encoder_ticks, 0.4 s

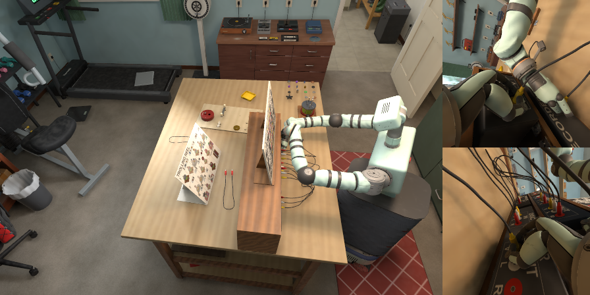R joints 78 19 -46 48 130 -69 -81, 636 83 45, 30 45 -84, -41 86 31, 2, tips 17 29 90, 16 49 92, 6 38 53. L joints 93 48 -63 88 93 -68 8, 642 59 162, 34 14 -93, -39 92 -1, 2, tips 17 -29 90, 15 -49 92, 6 -38 53. Torso joints 171. Base. Camera 294 1190 1413, 39 -53 -76, -85 -53 -6
2935,2262,1528,2598,3526,1260,1132,2,17,29,90,16,49,92,6,38,53,3108,2591,1327,3053,3105,1280,2137,2,17,-29,90,15,-49,92,6,-38,53,171,0,0,2048

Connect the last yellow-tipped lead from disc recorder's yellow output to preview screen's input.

2941,2257,1530,2583,3529,1255,1127,10,16,22,90,15,55,91,6,37,54,3108,2590,1326,3046,3106,1279,2132,10,16,-23,90,14,-56,91,6,-38,54,171,0,0,2048
